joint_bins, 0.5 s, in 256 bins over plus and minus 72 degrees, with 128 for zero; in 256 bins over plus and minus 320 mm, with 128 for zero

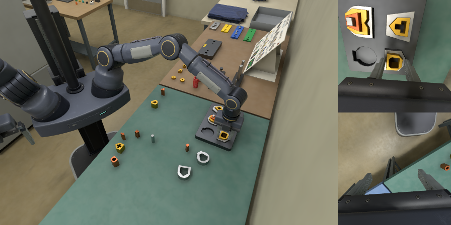R joints -11 1 -11 113 -22 67 9, 352 -272 240, 0 0 -100, 0 100 0, 110. L joints 25 59 -1 45 -19 68 -80, 599 469 46, -1 0 -100, 87 49 -1, 44. Torso joints 535. Base. Camera 950 -57 807, -58 38 -72, 55 83 -1

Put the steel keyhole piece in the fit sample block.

128 128 128 128 128 128 128 255 122 123 130 134 125 130 121 160 128 128 128 128
